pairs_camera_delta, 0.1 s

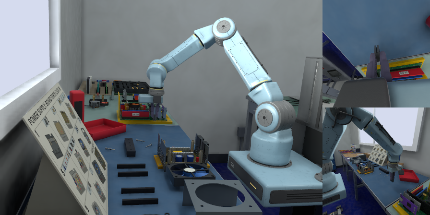R -26 30 1421, -5 98 21, -99 -3 -12, 8. Base. Camera 411, 6 -98 -21

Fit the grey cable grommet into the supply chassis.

position x=+5 y=+1 z=-52 rotation rx=+0.0 ry=-0.4 rz=+0.1 grip=-8 | base forward=+0 left=+0 turn_left=+0.0
